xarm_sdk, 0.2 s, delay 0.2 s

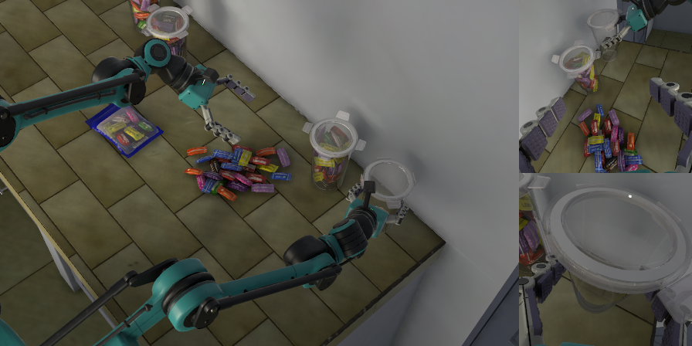R 944 -183 133, 81 28 -52, 32 -95 0, 97. L 762 112 290, 47 -66 -59, -82 -58 0, 116. Camera 110 -668 1549, 38 42 -82, 76 -65 2
right.set_servo_cartesian([943.6, -182.5, 133.0, -179.6, -58.9, 18.3])
right.set_gripper_position(711)
left.set_servo_cartesian([762.2, 111.5, 290.4, 179.8, -54.1, -54.6])
left.set_gripper_position(848)

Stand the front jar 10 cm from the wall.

right.set_servo_cartesian([946.4, -183.0, 110.5, -180.1, -59.2, 18.3])
right.set_gripper_position(640)
left.set_servo_cartesian([761.8, 111.6, 290.7, 179.8, -54.2, -54.6])
